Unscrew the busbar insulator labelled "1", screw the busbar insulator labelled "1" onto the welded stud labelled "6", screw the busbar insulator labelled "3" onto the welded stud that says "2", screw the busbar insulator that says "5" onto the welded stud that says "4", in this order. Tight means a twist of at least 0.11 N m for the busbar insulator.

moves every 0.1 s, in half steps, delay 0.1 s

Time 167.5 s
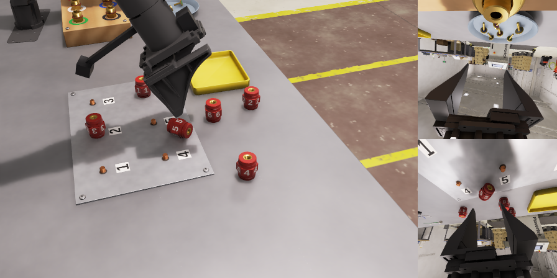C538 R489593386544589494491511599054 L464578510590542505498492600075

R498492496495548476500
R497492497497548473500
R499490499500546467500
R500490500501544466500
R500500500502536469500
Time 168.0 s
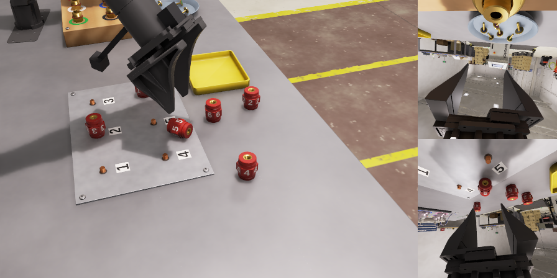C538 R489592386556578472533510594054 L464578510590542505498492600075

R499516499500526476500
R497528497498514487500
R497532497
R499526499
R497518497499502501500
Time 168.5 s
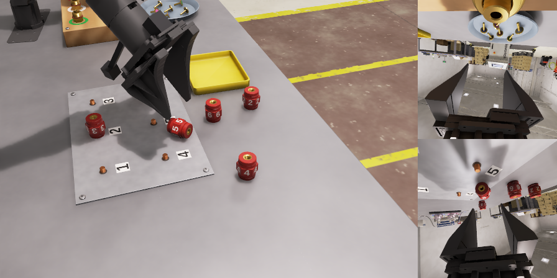C538 R489595386561570463548504588054 L464578510590542505498492600075

hold
hold
R498520496497502500500
R500532494497504500494
R498544493
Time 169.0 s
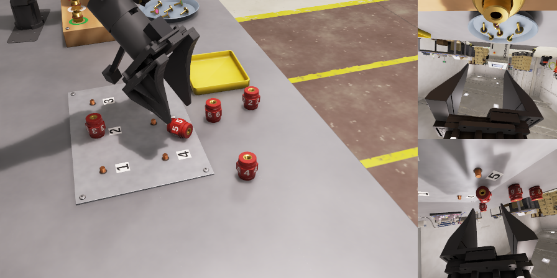C538 R489598385561570462549505587054 L464578510590542505498492600075

R496546496
R496538496
R497526494
hold
R498510496
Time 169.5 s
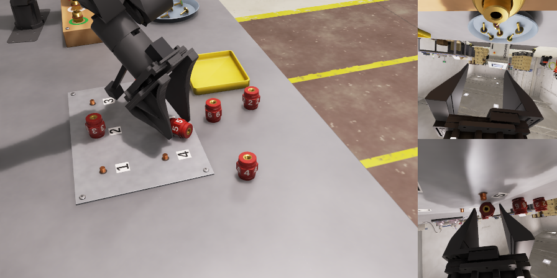C538 R489605385560570462549505587048 L464578510590542505498492600075

hold
hold
R498508496499502499476
hold
R498506496499502501500
hold
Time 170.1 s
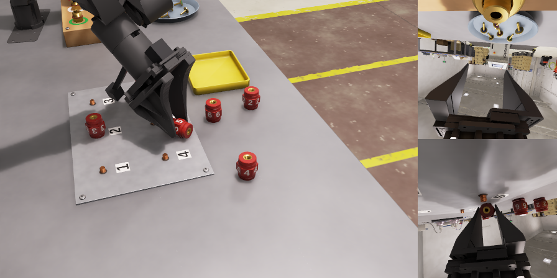C538 R489605385561570461550505587031 L464578510590542505498492600075

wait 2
R501480501500502500490
R506454503501500499500
R507430501497496500500
R507422501492488506500
R506442497482480516500
R500470494474474525500
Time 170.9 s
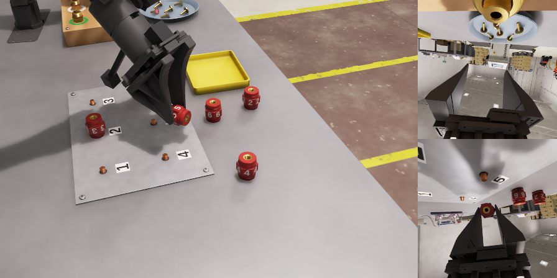C538 R489597384559570460547510588030 L464578510590542505498492600075

R497488489469470531500
R498496487469468534500
R500496489470466535500
R500494489472466534500
R500494489472466534500
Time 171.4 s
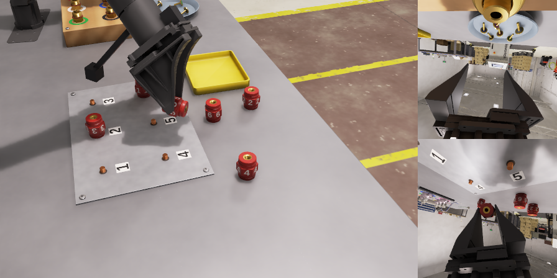C538 R488593382551574457518540590030 L464578510590542505498492600075

R501494487472468534500
R501494487472468534500
R500494489473466535500
R497496489475466536500
R498496490475466536500
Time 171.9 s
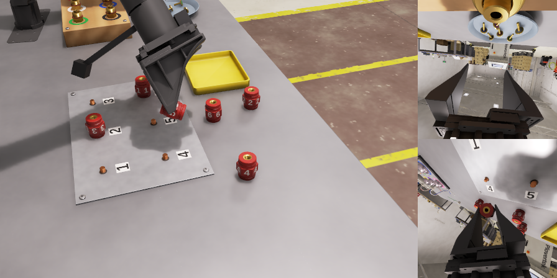C538 R487591379542577452478560577030 L464578510590542505498492600075

R500496489476466538500
R501496490477466536500
R500498492479464538500
R498500490479464538500
R500502492479464538500
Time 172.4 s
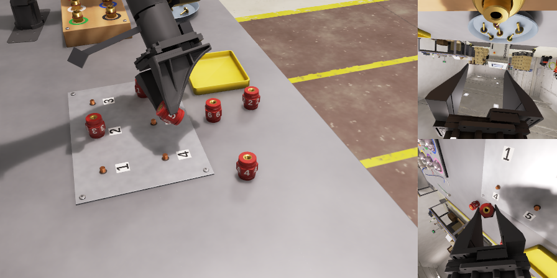C538 R486590376533578447440561553030 L464578510590542505498492600075

R498502493478464539500
R498502493479464541500
R498502493481466542500
R498502490482466540500
R497502492483466542500
